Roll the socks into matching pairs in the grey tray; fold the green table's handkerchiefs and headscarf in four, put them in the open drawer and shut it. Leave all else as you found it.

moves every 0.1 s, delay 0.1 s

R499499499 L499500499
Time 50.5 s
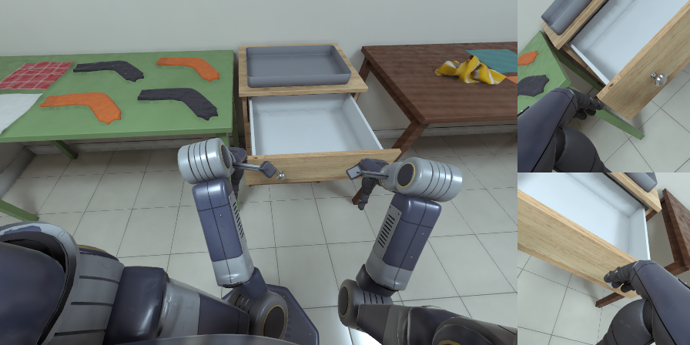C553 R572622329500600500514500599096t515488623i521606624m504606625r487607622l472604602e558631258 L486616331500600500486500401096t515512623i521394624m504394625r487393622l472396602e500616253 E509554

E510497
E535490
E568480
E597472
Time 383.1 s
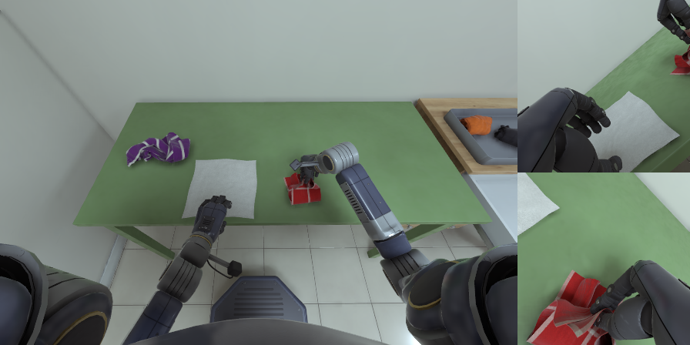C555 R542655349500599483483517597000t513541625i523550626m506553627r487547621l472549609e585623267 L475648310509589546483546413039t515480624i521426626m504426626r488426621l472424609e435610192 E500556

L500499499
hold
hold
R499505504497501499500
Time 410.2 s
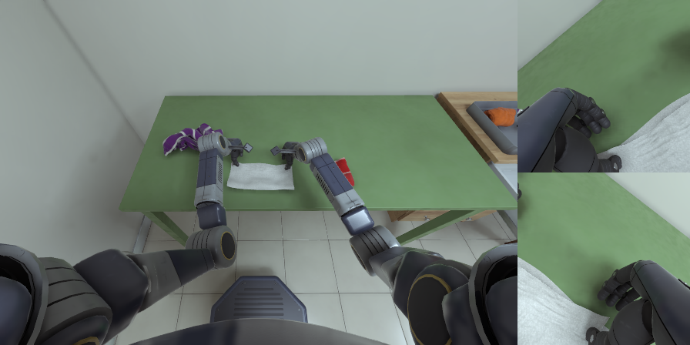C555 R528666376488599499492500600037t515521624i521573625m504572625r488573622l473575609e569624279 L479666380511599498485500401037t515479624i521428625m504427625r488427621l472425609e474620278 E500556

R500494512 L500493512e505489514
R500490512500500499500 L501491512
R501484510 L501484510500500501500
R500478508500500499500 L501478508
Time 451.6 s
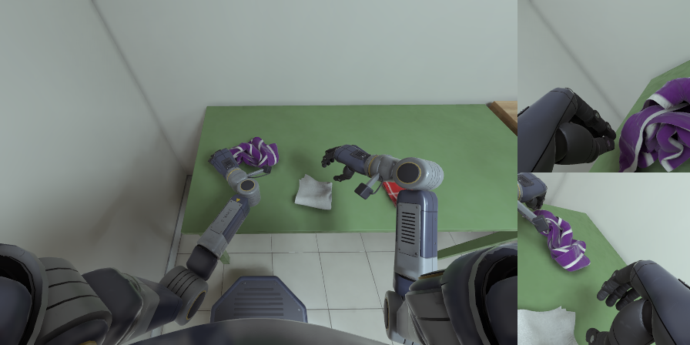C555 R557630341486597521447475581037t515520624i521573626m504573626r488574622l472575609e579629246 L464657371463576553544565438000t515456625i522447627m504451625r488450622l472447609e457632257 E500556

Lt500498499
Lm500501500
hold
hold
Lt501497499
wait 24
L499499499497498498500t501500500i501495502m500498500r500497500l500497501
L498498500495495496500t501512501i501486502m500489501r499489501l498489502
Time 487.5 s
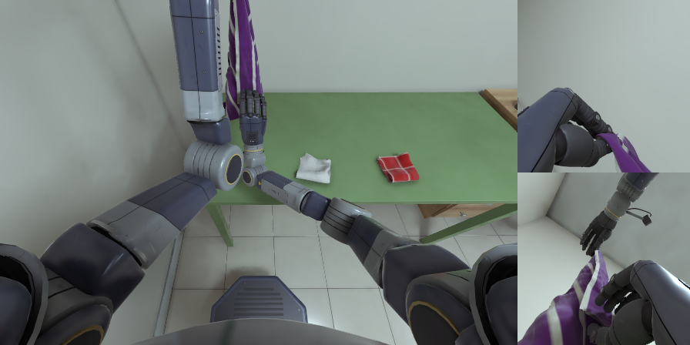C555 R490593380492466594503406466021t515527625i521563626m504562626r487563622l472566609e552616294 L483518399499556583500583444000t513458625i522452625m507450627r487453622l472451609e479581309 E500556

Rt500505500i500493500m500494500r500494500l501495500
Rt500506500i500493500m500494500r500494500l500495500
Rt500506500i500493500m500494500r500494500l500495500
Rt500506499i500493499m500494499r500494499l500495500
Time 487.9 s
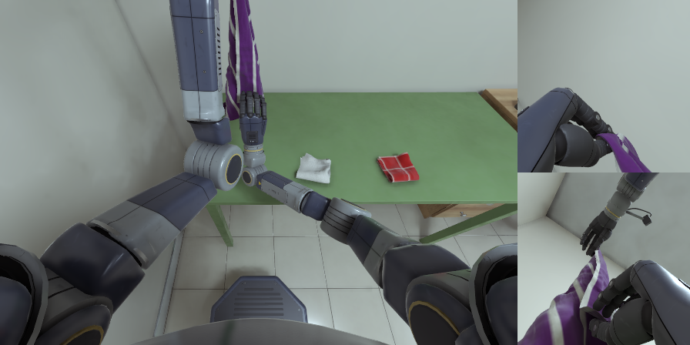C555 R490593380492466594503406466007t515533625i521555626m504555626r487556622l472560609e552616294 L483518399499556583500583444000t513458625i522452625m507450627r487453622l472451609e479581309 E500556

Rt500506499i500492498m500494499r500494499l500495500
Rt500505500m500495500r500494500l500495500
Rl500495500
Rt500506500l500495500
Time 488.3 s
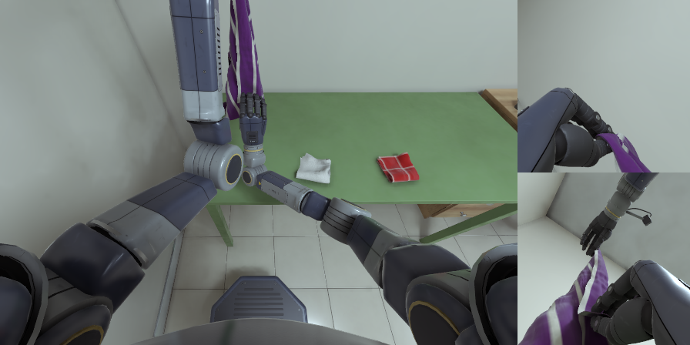C555 R490593380492466594503406466000t515537625i521550626m504549626r487548622l472553609e552616294 L483518399499556583500583444000t513458625i522452625m507450627r487453622l472451609e479581309 E500556

Rt500508499m500498499
Rt501510497m500497498
Rt502522491i499489495m501493496
Rt504533484i498482492m501490494
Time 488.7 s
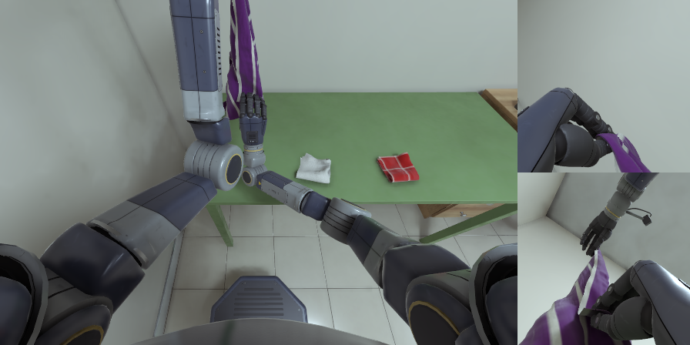C555 R490593380492466594503406466000t515539626i521550626m504548626r487547622l472549609e552616294 L483518399499556583500583444000t513458625i522452625m507450627r487453622l472451609e479581309 E500556

Rt504536481i497480490m501489494
hold
hold
hold
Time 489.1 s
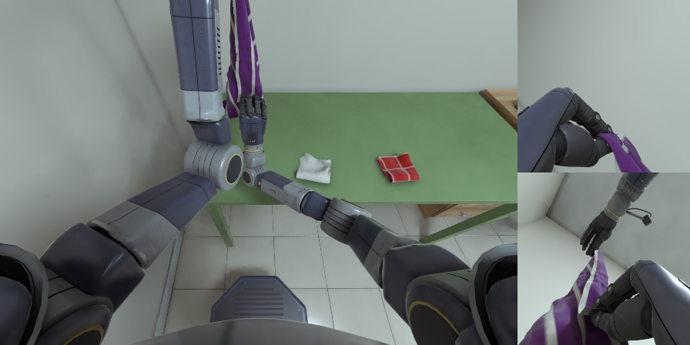C555 R490593380492466594503406466000t516541625i522550625m506548626r487547622l472549609e552616294 L483518399499556583500583444000t513458625i522452625m507450627r487453622l472451609e479581309 E500556

hold
hold
hold
hold
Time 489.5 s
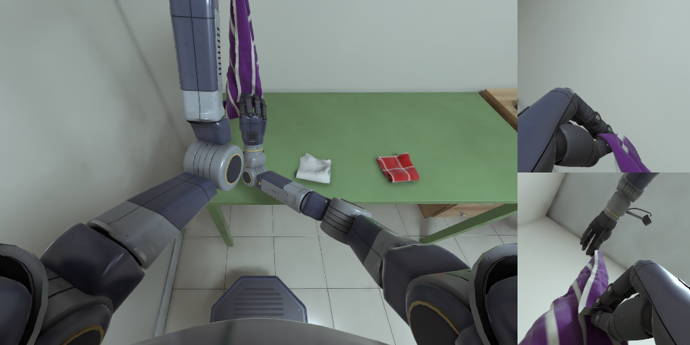C555 R490593380492466594503406466000t516541624i522550626m507548626r487547622l472549609e552616294 L483518399499556583500583444000t513458625i522452625m507450627r487453622l472451609e479581309 E500556

hold
hold
hold
hold
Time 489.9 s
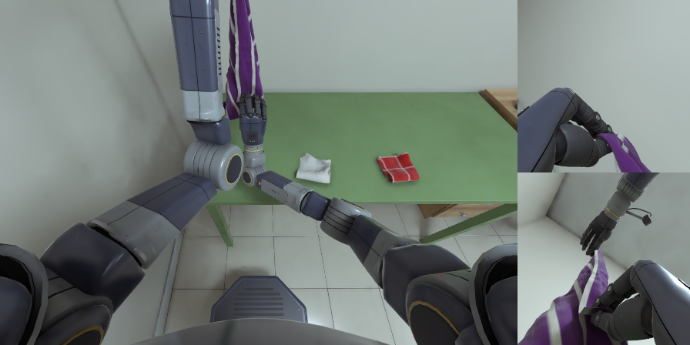C555 R490593380492466594503406466000t516541624i522550626m507548626r487547622l472549609e552616294 L483518399499556583500583444000t513458625i522452625m507450627r487453622l472451609e479581309 E500556

hold
hold
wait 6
R501499499499500500500
R507500497497499500500 L498502496
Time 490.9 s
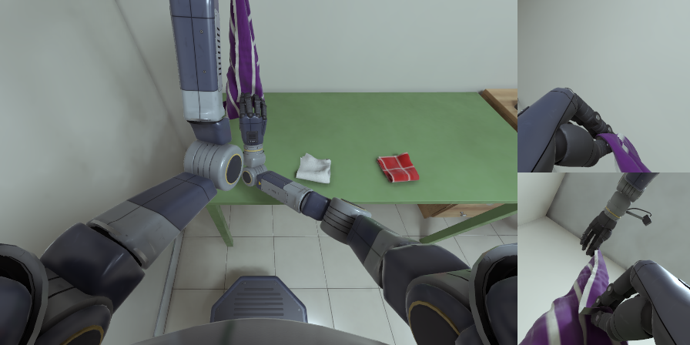C555 R490593380492466594503406466000t516541624i522550626m507548626r487547622l472549609e552616294 L483518399499556583500583444000t513458625i522452625m507450627r487453622l472451609e479581309 E500556

R514502495495498499500 L497506494499500501500
R518502495493497499500 L496508494
R520501495492497499500 L496507493499500501500
R521500494491497499500 L495509493498500501500
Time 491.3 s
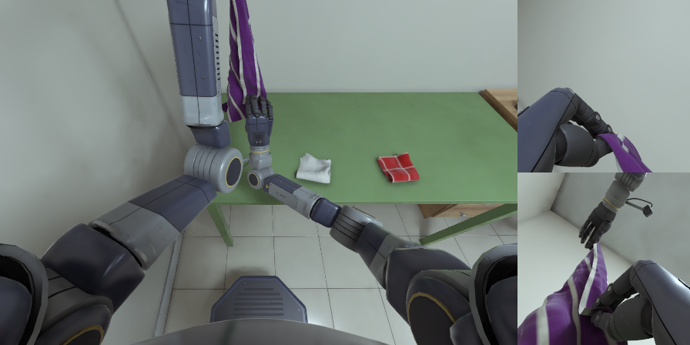C555 R495594379490473596503404473000t516542624i522550626m507548626r487547622l472549609e560619289 L482520398499557582500582443000t513458625i522452625m507450627r487453622l472451609e478583309 E500556

R522500494490496499500 L494509493498500501500
R523499495490496499500 L494510493498499501500
R523498495490496499500 L494511492498499501500
R524496495489496499500 L494511491498500501500
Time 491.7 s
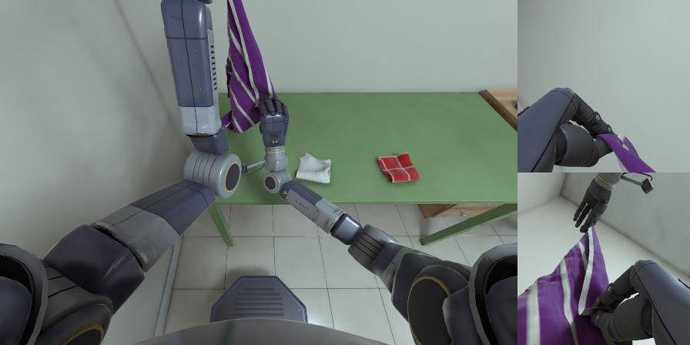C555 R505595377484488598502401488000t516542624i522550626m507549627r487547622l472549609e570624278 L480525395497559581499581441000t513458625i522452625m507450627r487453622l472451609e477587308 E500556

R524495496488495499500e511507470 L493512491498500501500
R524494496488495499500 L492512491498500501500
R523492496488495499500 L492513492497500501500
R522490497487495499500 L492513492497500501500
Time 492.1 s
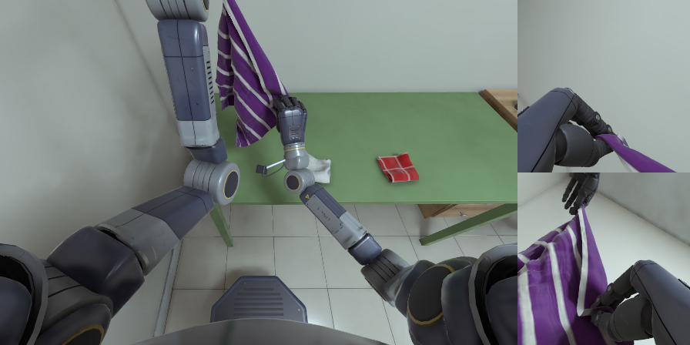C555 R515594376477506597501400507000t516542624i522550626m507549627r487547622l472549609e575628264 L477531392496561579498579439000t513458625i522452625m507450627r487453622l472451609e476591306 E500556

R521490498487496499500 L493513491498499501500
R516491498490496499500 L494510492498499501500
R511492497493496499500 L495507494
R508490498495497500500 L495505495
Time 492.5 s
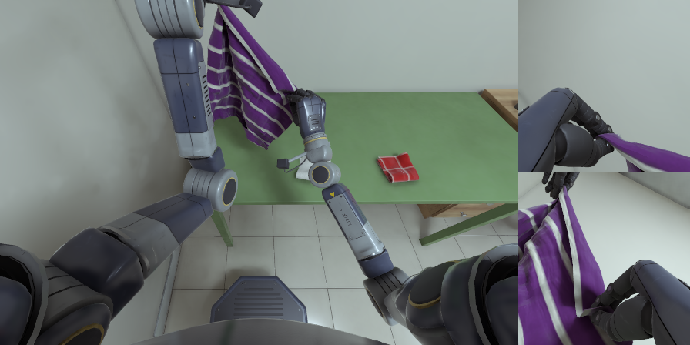C555 R524590375471524593498403525000t516542624i522551626m507549627r487547622l472549609e574629257 L474537389495564577497577436000t514458624i522452625m507450627r487453622l472451609e475595304 E500556

R507492499495497500500 L496506496499500501500
R510493498492495499500t503532483 L495509494498500501500
R516489498490493500500 L493511492498500501500
R519485500489493501500 L493513491498500501500
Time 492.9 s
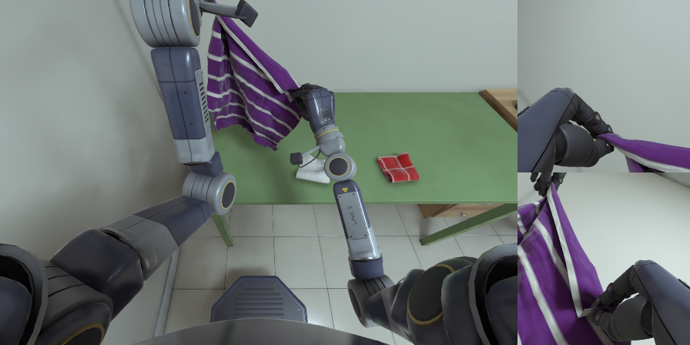C555 R528587374465533588495406534000t517542624i522551626m507549627r487547622l472549609e564632255 L472540387494565575496575434000t514457624i522452625m507450627r487453622l472451609e474598303 E500556

R518483500489492501500i496479490 L493513490497500501500
R514482500489492502500e515491527 L493513491497500501500
R512482501489492501500e517489528 L493513491498500501500
R508481501490491501500 L493513491498500502500
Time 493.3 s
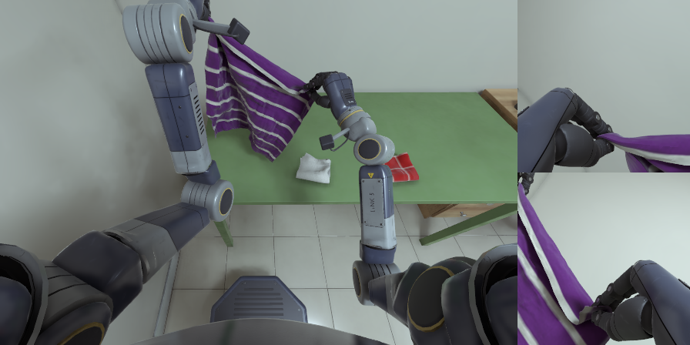C555 R535581375454546576492413548000t517543624i522551626m507549627r487547622l472549609e569629264 L469546383493568573495573431000t514457624i522452625m507450627r487453622l472451609e472602301 E500556

R508481500490492501500 L492512491498499502500
R506481500490492501500 L493512492498499501500
R504482501491493501500 L493511492498500501500
R503481501491493501500 L493511492497500501500
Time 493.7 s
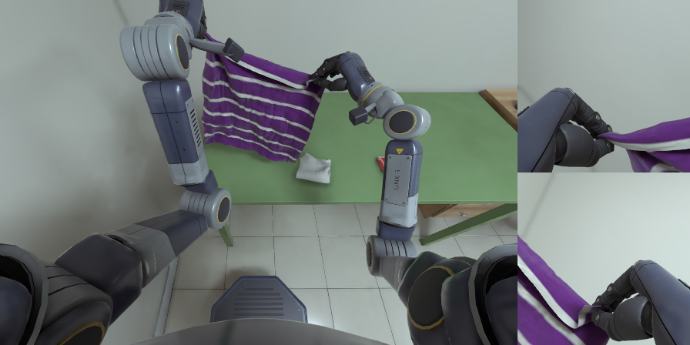C555 R538573375445557561486421560000t517543624i522551626m507549627r487547622l472549609e578622277 L466552380491570571494571430000t514457624i522452625m507450627r487453622l472451609e471606298 E500556

R502482501491493500500e510480525 L494510492
R500483501492494500500e495484527 L494509493498500501500
R498484501493494501500e483488528 L494508494
R497486501494495501500e479488527 L494508494
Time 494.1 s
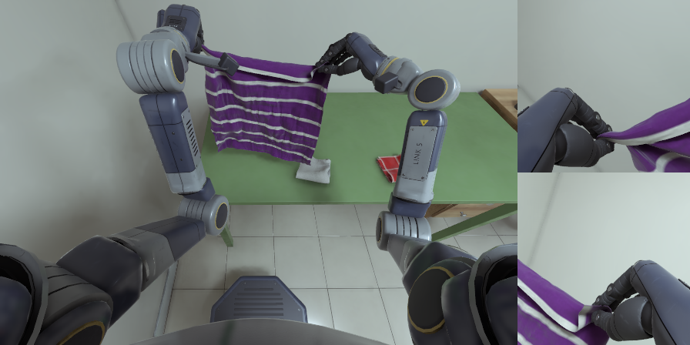C555 R539566375439563547480430568000t517543624i522551626m507549627r487547622l472549609e581614288 L464557377490572569493568427000t514457624i522452625m507450627r487453622l472451609e469609296 E500556

R497487500494496500500e479487524 L495507495499500501500
R498491499496497500500e485490516 L497504496
R499496499 L499502497499500500500
hold
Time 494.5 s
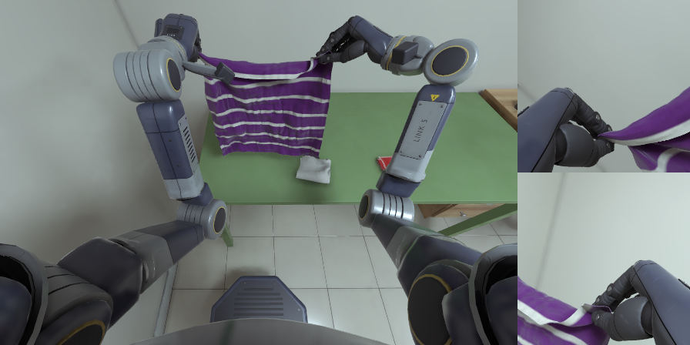C555 R538561375435566537476436573000t517543624i522551626m507549627r487547622l472549609e573609298 L462560375489573568492567426000t514457624i522452625m507450627r487453622l472451609e468612293 E500556

hold
hold
hold
hold
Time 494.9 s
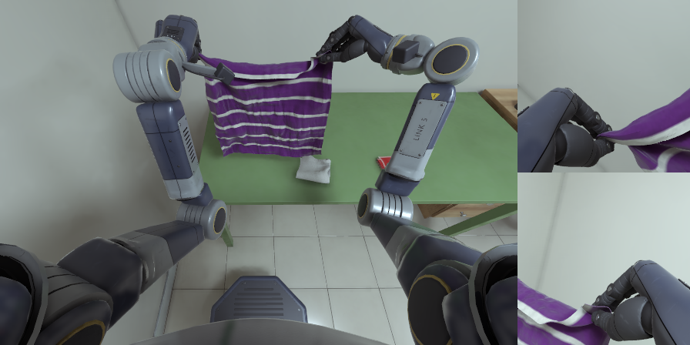C555 R538561376435566537476436573000t517543624i522551626m507549627r487547622l472549609e572609298 L462561375489573567493567426000t514457624i522452625m507450627r487453622l472451609e468612294 E500556

hold
hold
hold
hold
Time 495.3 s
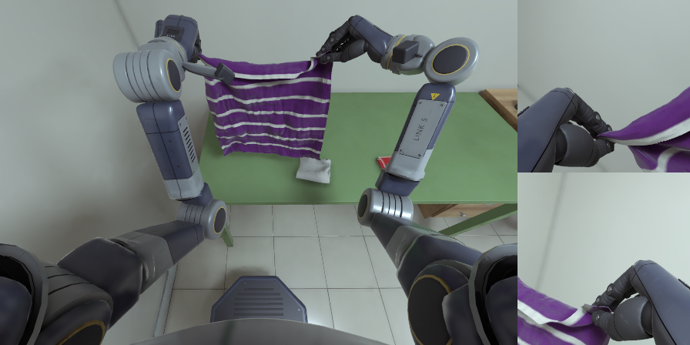C555 R538561376435566537476436573000t517543624i522551626m507549627r487547622l472549609e572609298 L462561375489573567493567426000t514457624i522452625m507450627r487453622l472451609e468612294 E500556

hold
hold
hold
hold
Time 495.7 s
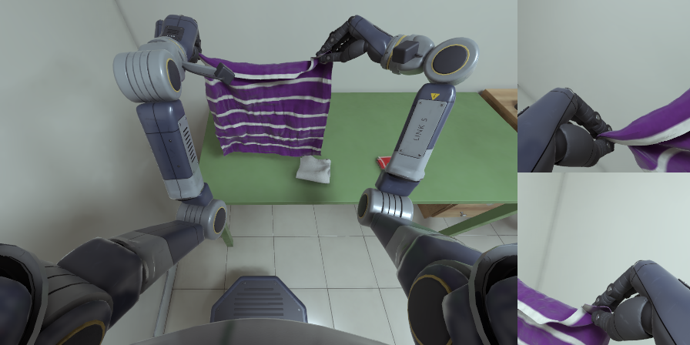C555 R538561376435566537476436573000t517543624i522551626m507549627r487547622l472549609e572609298 L462561375489573567493567426000t514457624i522452625m507450627r487453622l472451609e468612294 E500556

hold
B500499500
B501495500
B501490500
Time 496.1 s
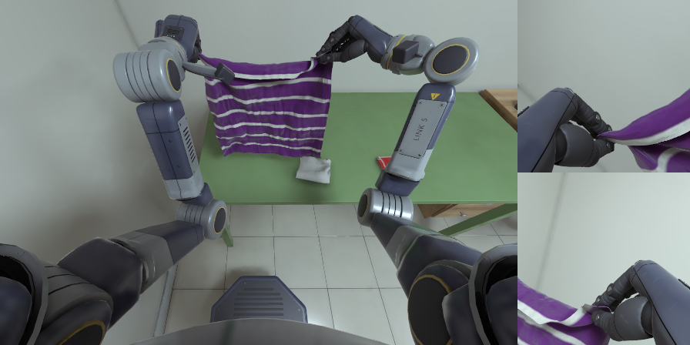C555 R538561376435566537476436573000t517543624i522551626m507549627r487547622l472549609e572609298 L462561375489573567493567426000t514457624i522452625m507450627r487453622l472451609e468612294 E500556

B501486500
B502482500
B503477500
L501499499 B503473500
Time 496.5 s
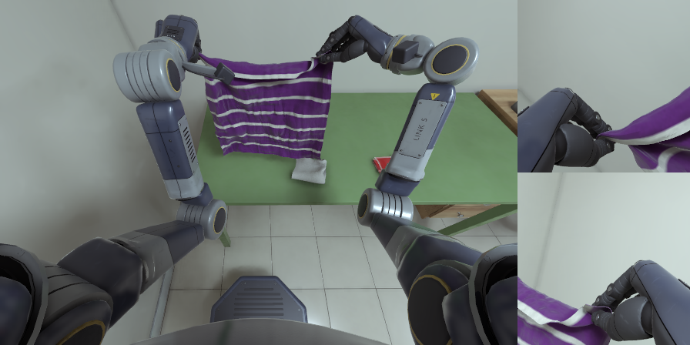C555 R538561376435567537476436573000t517543624i522551626m507549627r487547622l472549609e573609298 L462561375489573567493567426000t514457624i522452625m507450627r487453622l472451609e469612294 E500556

B503469500
B504465500
B504462500
B504459500
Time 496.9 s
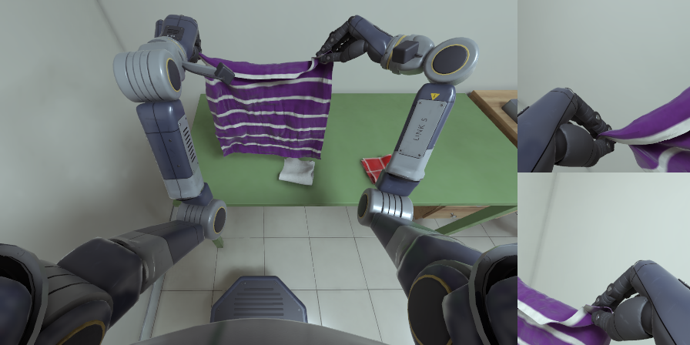C555 R538561376435567537476436573000t517543624i522551626m507549627r487547622l472549609e573609298 L462561375489573567493567426000t514457624i522452625m507450627r487453622l472451609e469612294 E500556

B505455500
B505451500
B505448500
B506445500
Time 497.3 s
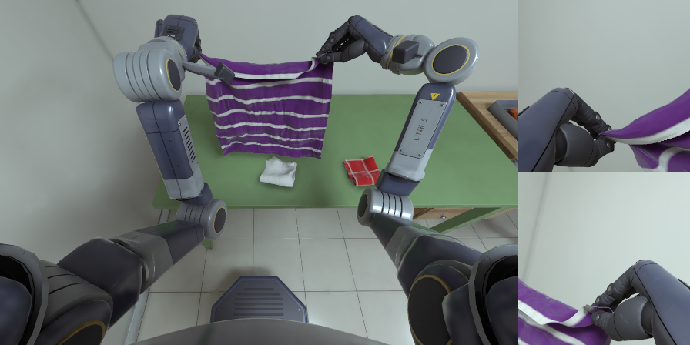C555 R538561376435567537476436573000t517543624i522551626m507549627r487547622l472549609e573609298 L462561375489573567493567426000t514457624i522452625m507450627r487453622l472451609e469612294 E500556

B506443499
B506441499
B507439500
B507437501
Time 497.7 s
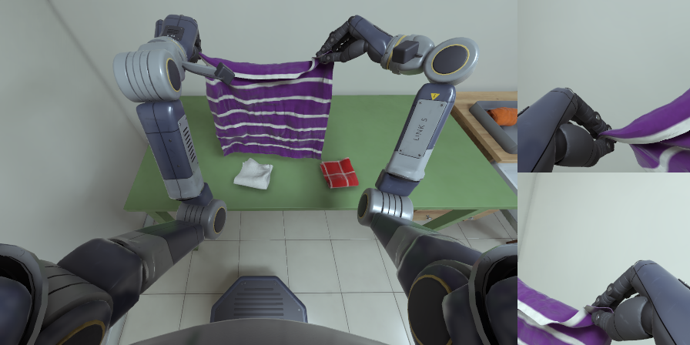C555 R538561376435566537476436573000t517543624i522551626m507549627r487547622l472549609e572609298 L462561375489573567493567426000t514457624i522452625m507450627r487453622l472451609e468612294 E500556

B507435500
B507434500
B507433500
B507433500
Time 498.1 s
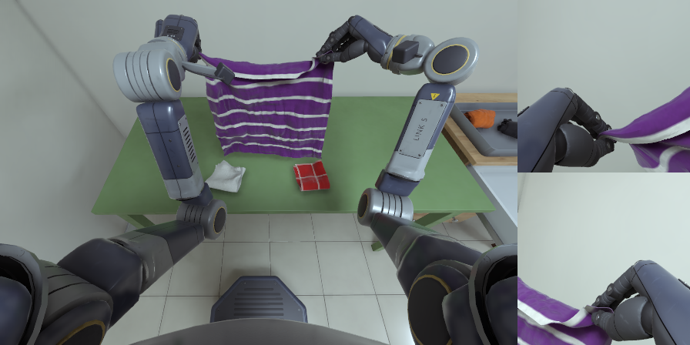C555 R538561376435566537476436573000t517543624i522551626m507549627r487547622l472549609e572609298 L462561375489573567493567426000t514457624i522452625m507450627r487453622l472451609e468612294 E500556

B507432499
B507432499
B507432500
B507432500
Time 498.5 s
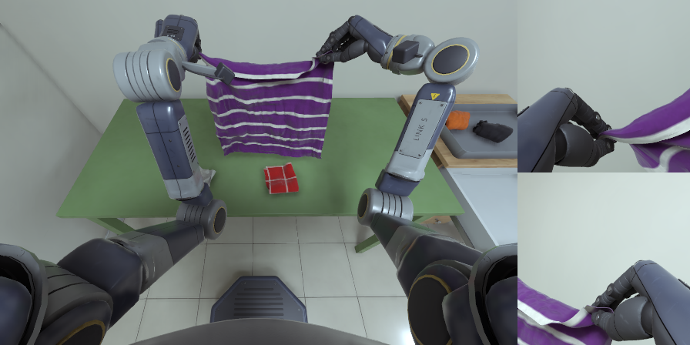C555 R538561376435566537476436573000t517543624i522551626m507549627r487547622l472549609e572609298 L462561375489573567493567426000t514457624i522452625m507450627r487453622l472451609e468612294 E500556

B507433500
B507435500
B507436500
B507437500
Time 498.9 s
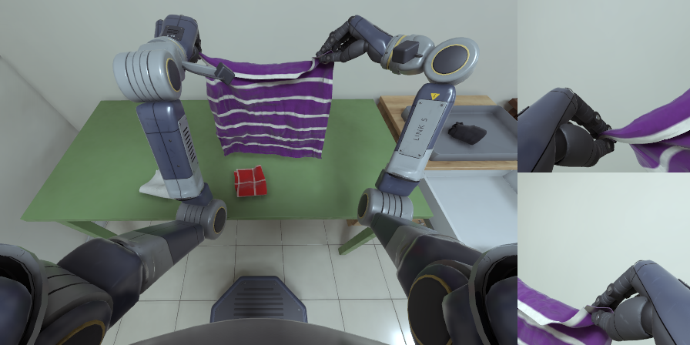C555 R538561376435566537476436573000t517543624i522551626m507549627r487547622l472549609e572609298 L462560375489573567493567426000t514457624i522452625m507450627r487453622l472451609e468612294 E500556

B507439500
B506441500
B506443500
B506446500
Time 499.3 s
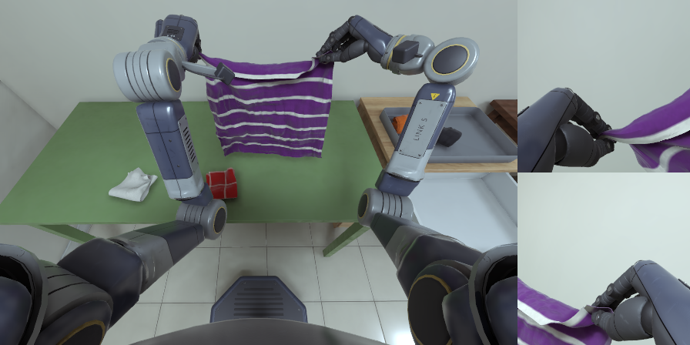C555 R538561375435566537476436573000t517543624i522551626m507549627r487547622l472549609e572609298 L462561375489573567493567426000t514457624i522452625m507450627r487453622l472451609e468612293 E500556

B505449500
B505452500
B505456500
B504459500
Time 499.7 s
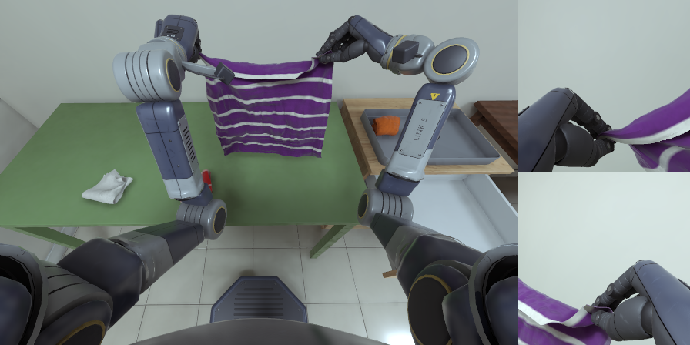C555 R538561375435566537476436573000t517543624i522551626m507549627r487547622l472549609e572609298 L462561375489573567493567426000t514457624i522452625m507450627r487453622l472451609e468612294 E500556

B504462500
B504466500
B503470500
B503474500
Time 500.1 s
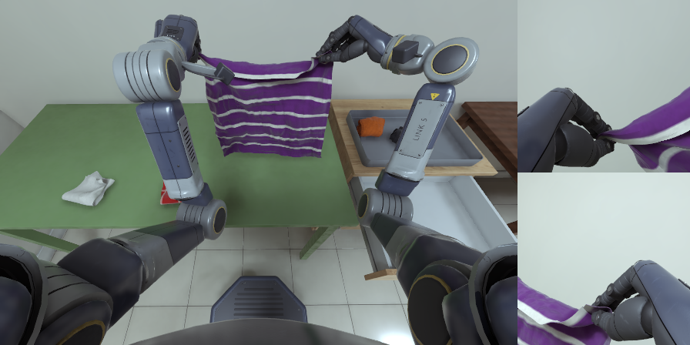C555 R538561376435566537476436573000t517543624i522551626m507549627r487547622l472549609e572609298 L462560375489573567493567426000t514457624i522452625m507450627r487453622l472451609e468612294 E500556

B502479500
B502483500
B501487500
B501491500
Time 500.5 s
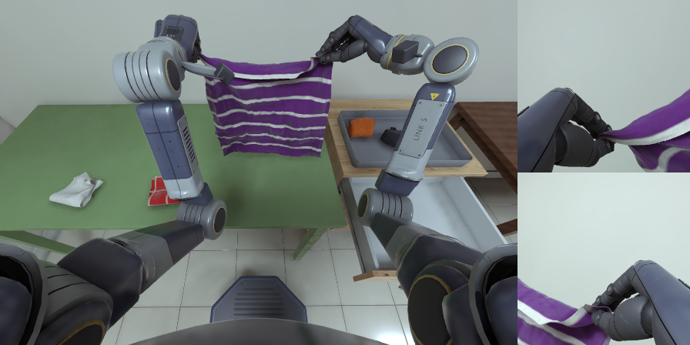C555 R538561375435566537476436573000t517543624i522551626m507549627r487547622l472549609e572609298 L462561375489573567493567426000t514457624i522452625m507450627r487453622l472451609e467612294 E500556

B500496500
hold
hold
hold
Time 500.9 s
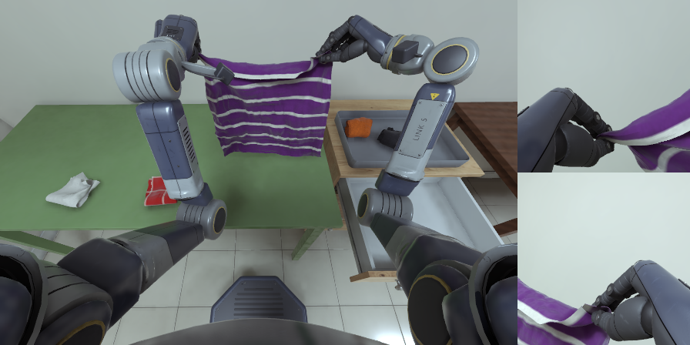C555 R538561375435566537476436573000t517543624i522551626m507549627r487547622l472549609e572609298 L462561375489573567493567426000t514457624i522452625m507450627r487453622l472451609e468612294 E500556

hold
hold
hold
hold
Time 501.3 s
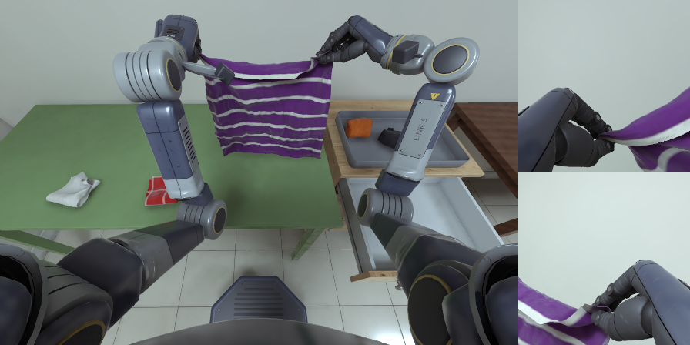C555 R538561376435566537476436573000t517543624i522551626m507549627r487547622l472549609e572609298 L462561375489573567493567426000t514457624i522452625m507450627r487453622l472451609e468612294 E500556

hold
hold
hold
hold
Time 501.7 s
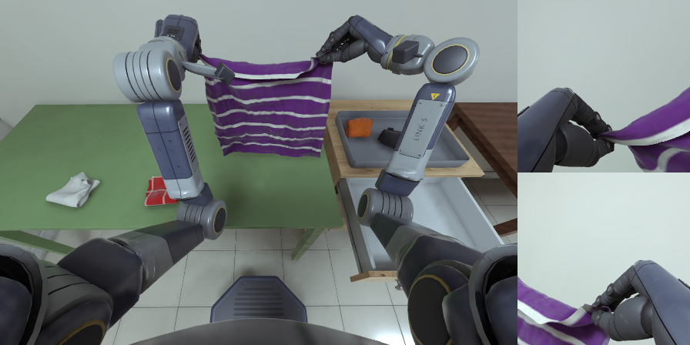C555 R538561376435566537476436573000t517543624i522551626m507549627r487547622l472549609e572609298 L462561375489573567493567426000t514457624i522452625m507450627r487453622l472451609e468612294 E500556

hold
hold
hold
hold
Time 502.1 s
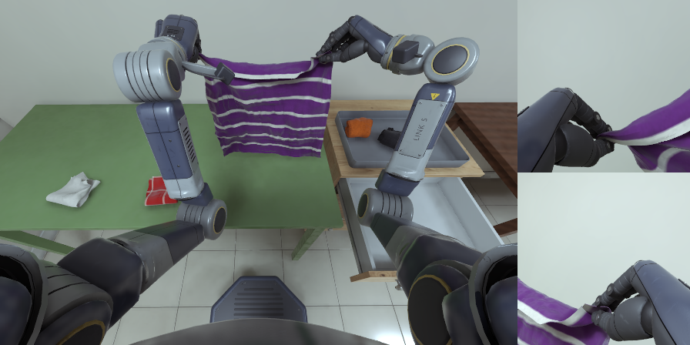C555 R538561376435566537476436573000t517543624i522551626m507549627r487547622l472549609e572609298 L462561375489573567493567426000t514457624i522452625m507450627r487453622l472451609e468612294 E500556

hold
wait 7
R497501494 L497502494
R495504490e492507496 L495504490500501499500
R494506487e487509495 L493505487
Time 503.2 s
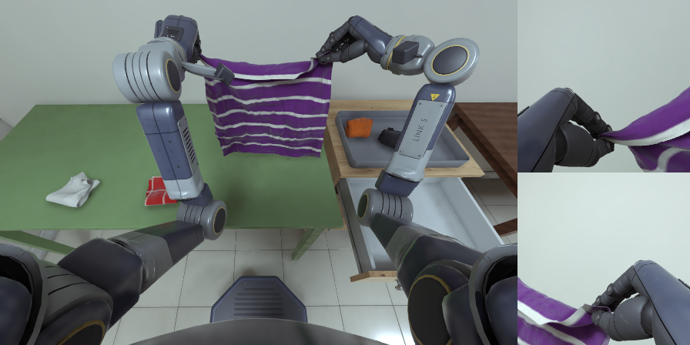C555 R538561375435566537476436573000t517543624i522551626m507549627r487547622l472549609e572610297 L462561374489573567493567426000t514457624i522452625m507450627r487453622l472451609e468612293 E500556

R493506486501500499500e487509494 L492506486500501499500
R493507485e488510493 L492507485500502499500
R493507484e488510492 L492508484500502499500
R492508484500501500500e488510490 L492508483500501499500
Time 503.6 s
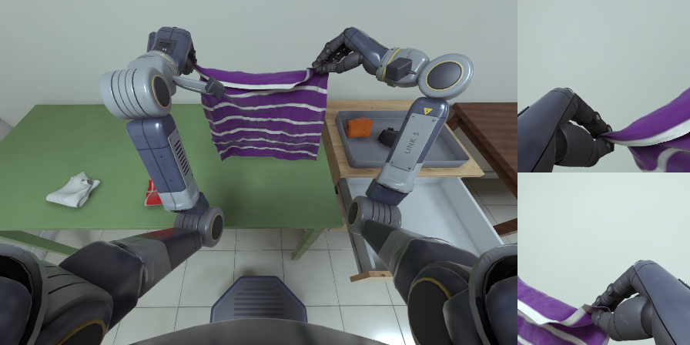C555 R536564369436566538475435572000t517543624i522551626m507549627r487547622l472549609e567614294 L459564369492573567492567426000t514457624i522452625m507450627r487453622l472451609e466616290 E500556

R492508484e489510489 L492508482499501499500
R492508483501500499500e490510489 L492508483499502499500
R493507484e491509489 L492507484500502499500
R493507485e492508490 L492507485500502499500
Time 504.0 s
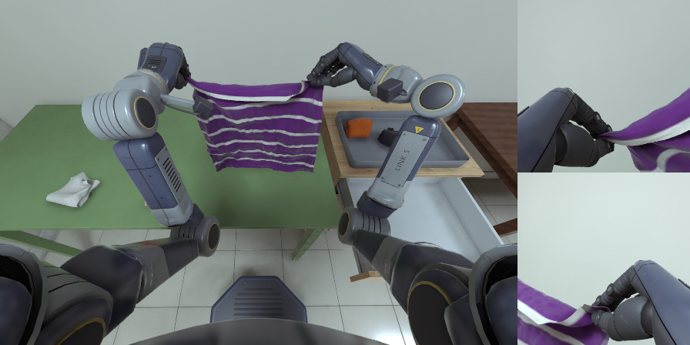C555 R532568362436566539476435572000t517543624i522551626m507549627r487547622l472549609e562619289 L456568361495574567491567426000t514457624i522452625m507450627r487453622l472451609e464620285 E500556

R493507486e493508490 L493507485
R494506488500500499500e494507490 L494506487500501499500
R496505490e496505491 L495505490500501499500
R498508496500500500500e497505491 L497509497
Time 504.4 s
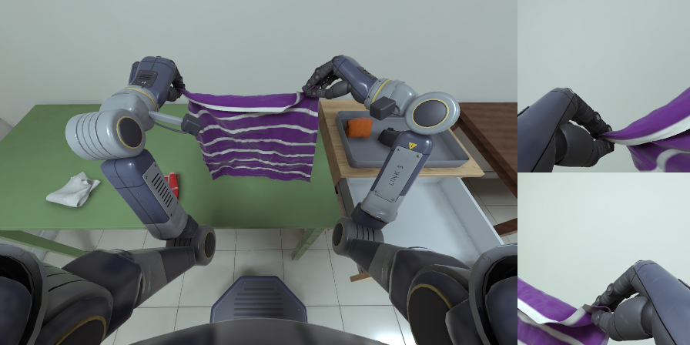C555 R530571357437567540475435571000t517543624i522551626m507549627r487547622l472549609e559623284 L453571355497574568491567426000t513457624i522453625m507450627r487453622l472451609e461623280 E500556

R499512504e497506492 L499513504
R500515508 L500515508
R500516510 L500516510
R500516511 L500517511
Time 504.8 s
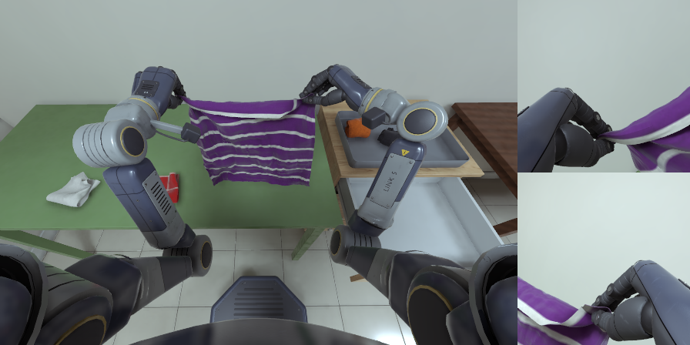C555 R529576358437567539475435572000t517543624i522551626m507549627r487547622l472549609e557625281 L452576357498574567491567426000t513457624i522453625m507450627r487453622l472451609e460626275 E500556

R499517512 L500517512
R499518514 L500517514
R500518516 L500517516
R500517519 L500518518
